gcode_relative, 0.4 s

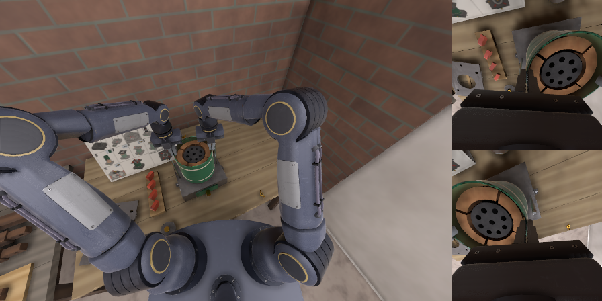R 480 34 1043, -1 0 -100, 12 -99 0, 3. L 460 205 1042, -1 0 -100, 12 -99 0, 4. Base. Camera 46 -4 1592, 60 -4 -80, -6 -100 0

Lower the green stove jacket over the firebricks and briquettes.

T1 G91 G1 X0.2 Y-0.1 Z-2.6 A0.0 B0.0 C0.0 S0.0
T2 G91 G1 X0.2 Y0.3 Z-2.7 A0.0 B0.0 C0.0 S0.0
